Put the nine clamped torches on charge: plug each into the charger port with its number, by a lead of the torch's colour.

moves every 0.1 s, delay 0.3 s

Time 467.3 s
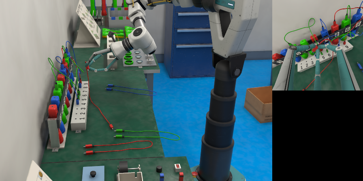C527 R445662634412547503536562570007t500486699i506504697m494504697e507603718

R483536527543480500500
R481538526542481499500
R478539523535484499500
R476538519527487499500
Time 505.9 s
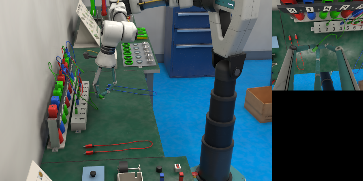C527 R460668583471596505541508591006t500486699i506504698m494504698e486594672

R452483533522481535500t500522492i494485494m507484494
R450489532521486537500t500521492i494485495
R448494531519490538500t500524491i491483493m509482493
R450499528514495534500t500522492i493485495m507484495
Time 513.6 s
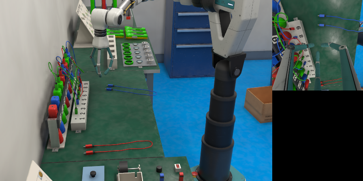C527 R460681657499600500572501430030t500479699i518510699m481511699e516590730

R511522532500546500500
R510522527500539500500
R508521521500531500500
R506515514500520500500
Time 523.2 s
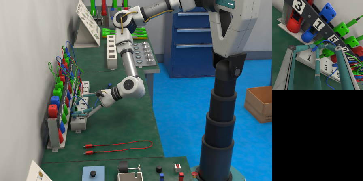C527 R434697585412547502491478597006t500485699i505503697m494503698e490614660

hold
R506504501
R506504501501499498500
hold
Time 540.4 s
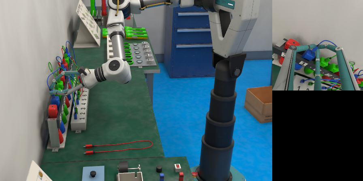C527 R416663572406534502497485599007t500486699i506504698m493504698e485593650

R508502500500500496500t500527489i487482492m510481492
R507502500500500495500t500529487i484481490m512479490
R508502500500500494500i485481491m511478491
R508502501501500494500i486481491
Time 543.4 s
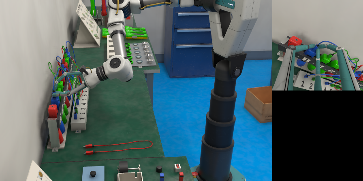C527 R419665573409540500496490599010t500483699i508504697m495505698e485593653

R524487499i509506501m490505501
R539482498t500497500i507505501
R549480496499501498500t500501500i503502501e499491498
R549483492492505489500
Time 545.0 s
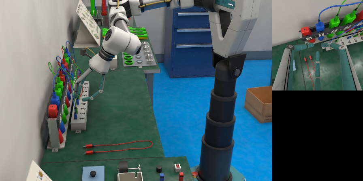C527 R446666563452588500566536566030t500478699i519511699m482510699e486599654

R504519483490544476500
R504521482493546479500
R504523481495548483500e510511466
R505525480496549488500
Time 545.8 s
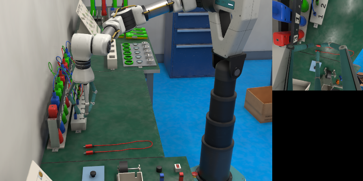C527 R451680552498600500595502469030t500478699i519511699m482510699e491608635

R505524485500546500500
R504524487500539501500
R503522490500531501500
R502516493500520501500
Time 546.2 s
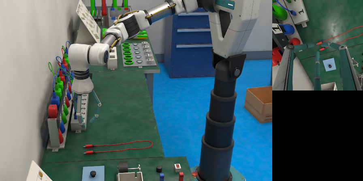C527 R452688547500600500565500424030t500478699i519511699m482510699e495613628

hold
R502503499
hold
hold
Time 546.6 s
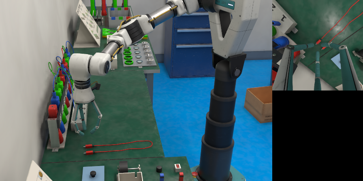C527 R453695544500600500536500407030t500478699i519511699m482510699e498616624

hold
R508516498500501500500
R513533497500502499500e509512493
R514540497
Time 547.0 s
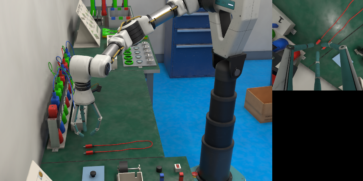C527 R453696544500600500534500406030t500478699i519511699m482510699e498617624

R509535498
R505526499
R503518499
R501511500
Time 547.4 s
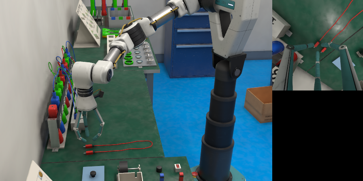C527 R456705543501600500533500406030t500478699i519511699m482510699e501621622

R501506500t500502500i498499500m502499500
Rt500504500i496498500m503498500
R502500500i496498500m503498500
Rt500504500i496498500m503498500
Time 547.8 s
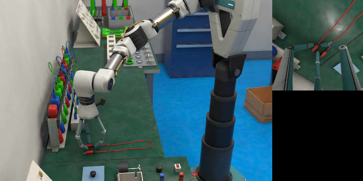C527 R456711543501600500533500406030t500478699i518510699m482510699e503623621

Rt500504500i496498500m503498500
Rt500504500i496498500m503498500
Rt500504500i496498500m503498500
Rt500499500i496498500m504498500
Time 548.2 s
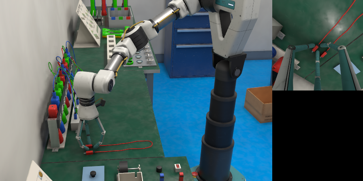C527 R456711543501600500533499406020t500483699i514508699m486508699e503623621

R501500500i496497500m500501500
Ri500499500
Rt500510497i490494496m510494496
Rt500519493i479488490m522487490
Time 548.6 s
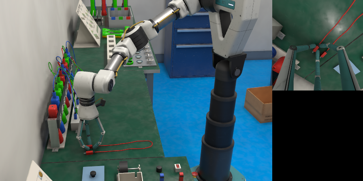C527 R456711543501600500533499406015t500484699i511507700m488507699e503623621

Rt500525490i471483485m529483486
Ri476483486m522484488
Rt500521493i481484490m516485492
Rt500516495i486487493m510488495
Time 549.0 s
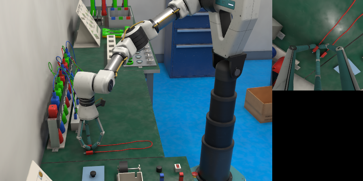C527 R456712543501600500533500406007t500487698i506506698m495506697e503623621

Ri486486493
Rt500517494i487486492m511487494
Rm511487494
R501497500
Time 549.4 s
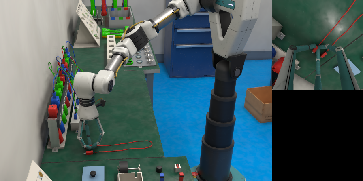C527 R456712543501600500533500406006t500487698i505505698m495506697e503623621

R501487501i488485493
R501475504500499500500
R501463511500492500500m510486494
R500457518500484500500
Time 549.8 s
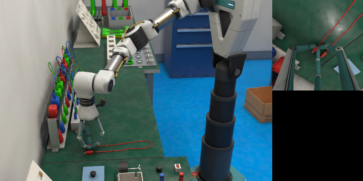C527 R456711543501600500533500406006t500487698i505505697m495505697e503623621

R500460522500473500500
R499467524500464500500t500519493i489485493m509487494e482484531
R500476524500457500500e484485529
R499482524501454501500
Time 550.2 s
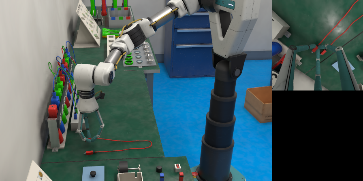C527 R456701546500600500542500409006t500486699i505505698m495505697e497619630

R499485524501454503500
R499487524502454505500t500520492i490484493m508487495
R500489525503454508500
R500490526504455510500
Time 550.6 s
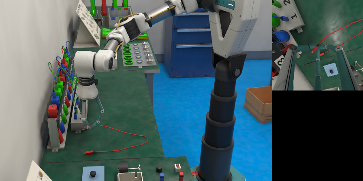C527 R455693554499600500578500437006t500486698i505505698m495505697e493615639

R500491526505456513500
R499493526507457515500t500521492m507486495
R499494527509457516500
R499495527511458516500
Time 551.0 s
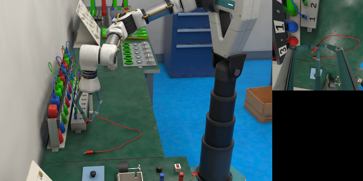C527 R454690562490600500598510483006t500486698i506504698m495505697e490613650

R499496527513458516500t500520493i491484494m506486496e496487532
R498497527514459517500e497487531
R497498527516460517500e497486528
R497499527518461517500
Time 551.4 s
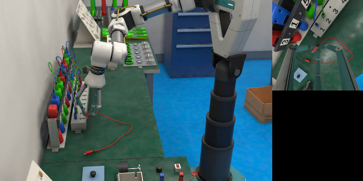C527 R452688571473596501592526530006t500486698i506504698m495505697e489610661

R496499527520462517500t500521492i492484494m506486496
R496500527522463517500
R495500526524464517500
R494501526526465517500
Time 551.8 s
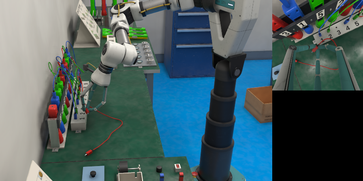C527 R449687579454589501563531571006t500486699i505504698m494504698e488606669

R493501526528466517500
R492502528528469519500m505486495
R490505531528473523500
R486507534525479527500
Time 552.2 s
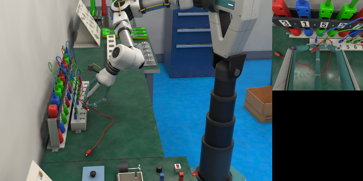C527 R446687588438578502524517595006t500486698i505504698m494504698e488603674

R482510535518486528500
R478511534511493525500
R478512527505497518500
R479511519
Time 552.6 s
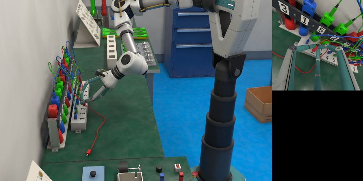C527 R441688598420560502495490599006t500486699i505504698m494504698e488604677

R486507510
hold
R498500501
hold
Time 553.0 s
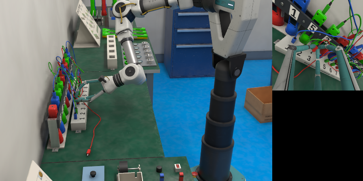C527 R433691607410543502494482598006t500486699i505504698m494504698e490607678

hold
hold
R501506499499500501500
R501512498498501501500
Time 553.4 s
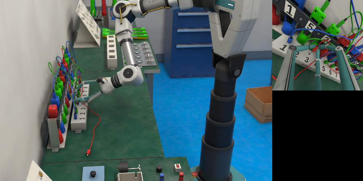C527 R431691607410543502494482598006t500486699i505504698m494504698e490607679

R500516499
R498513500e504511500
R499511501e505512504
R500508501t500518494i484490492m516490492e506512506
R504506501
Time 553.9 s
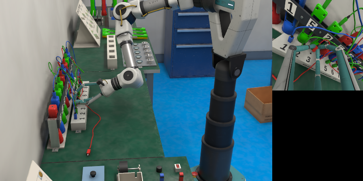C527 R431695607409542502495483598006t500486699i505504698m494504698e490610677

R506504500500500498500t500519494i482488491m516488492
R507503500500500496500t500521492i479486489m518486490
R508502500500499494500t500523491i476484487m521484488
R509501501500499493500t500524490i475483486m522483487
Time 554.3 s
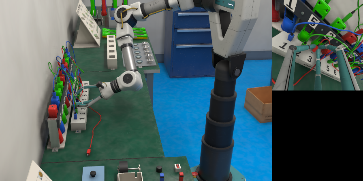C527 R431697607409542502495484599006t500487698i506506698m496506697e492613678

R510501501500499492500
R509501501500500492500
R509501501500500493500
hold
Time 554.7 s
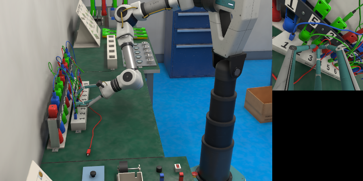C527 R432697607411546501494485599006t500487698i506506697m497506697e492611680

R506502501501500496500
hold
hold
hold
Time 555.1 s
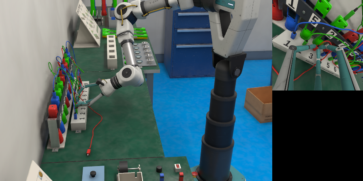C527 R434697607414551501493485599005t500487698i505506697m497506697e491610682

hold
R505503501500500501500t500528488i472480484m527481484
R505504500500500503500t500529488i471480483m528480483
R506506500500500504500
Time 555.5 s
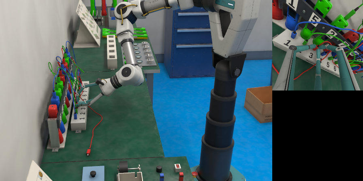C527 R434697607415552502493485599005t500487698i505506697m497506697e491610682

R505508501i470479483
R504509501
R504509501501500500500
R504508501
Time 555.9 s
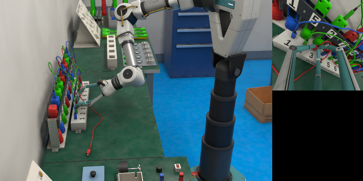C527 R434698607413548502494485599005t500487698i505506697m497506697e492612680

hold
R504506501
hold
hold
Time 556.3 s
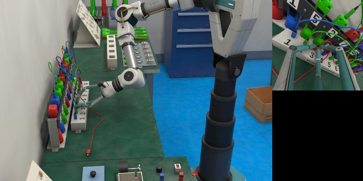C527 R434699607412547502494485599005t500487698i505506697m497506697e492613680

R504503501
R504501501t500522491i477484488m521485488
R504500501t500508498i492494497m507495497
Rt500499500i501500500m500501500
Rt500499500i501501500m499501500
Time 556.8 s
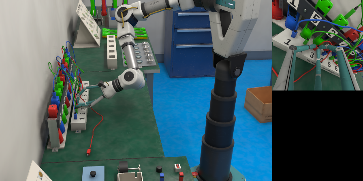C527 R434699607412547502494485599005t500487698i505506697m497506697e492613680

Rt500499500i501501500m498500500
Rt500499500m498500500
Rt500500499
Rt500500499
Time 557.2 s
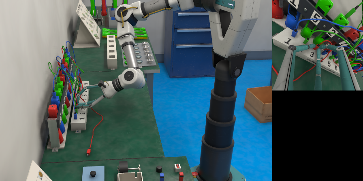C527 R435699608412548502494485599011t500484699i508507698m496507697e492612680

R503498499t500499499i501500499m499501499
R512492499t500495500i507503501m491504501
R523485497t500494501i509503502m489504502
R537477494t500497501m491502502
R547471489t500501501i504501501
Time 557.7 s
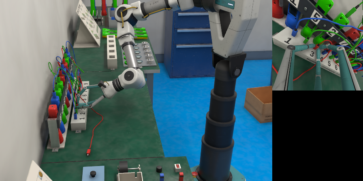C527 R436699608413549502494484599017t500481698i510508698m492508697e492612680

R554467480500500500500m498500500
R556465472500500497500t500501500m498500500
R551464463500500487500i501500500
R542463457500501475500m499500501
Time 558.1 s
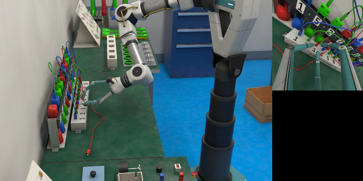C527 R448691605413549502493485599029t500479700i518511700m483510699e492612680

R531464451499501463500
R523466448498502456500
R515469447494507454500
R509473447491513454500
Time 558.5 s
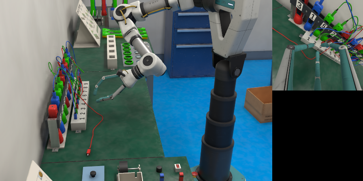C527 R463681592425566502491487599030t500479699i518511700m481511700e489609673

R502477448489522457500
R498481450489529460500
R494485449490536467500
R492489448493541474500
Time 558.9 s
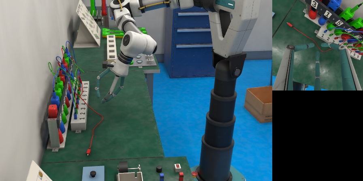C527 R468675576465594502500497600030t500479699i518511700m481511700e486600665

R489494446495545484500e505500444
R486498446497548492500e508500442
R483504447498550497500
R481510451499551500500
